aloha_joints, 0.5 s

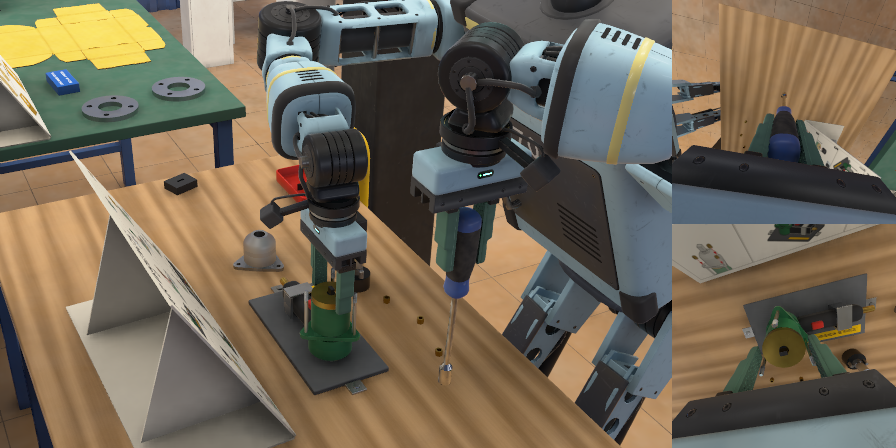R joints 113 13 -100 96 91 -80 83, 450 0 116, 0 0 -100, 0 -100 0, 65. L joints 153 52 -113 108 117 -93 141, 437 273 334, 1 0 -100, 100 -1 1, 29. Torso joints 451. Base. Camera 924 925 849, -39 -76 -51, -89 45 2
[2.678, 0.908, -1.976, 1.888, 2.040, -1.619, 2.459, 0.26, 1.977, 0.222, -1.743, 1.667, 1.586, -1.404, 1.444, 0.59, 0.451, 0.000, 0.000, 0.000]

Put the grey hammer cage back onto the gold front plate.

[2.679, 0.908, -1.975, 1.889, 2.040, -1.620, 2.459, 0.00, 1.999, 0.231, -1.720, 1.678, 1.609, -1.429, 1.444, 0.62, 0.451, 0.000, 0.000, 0.000]
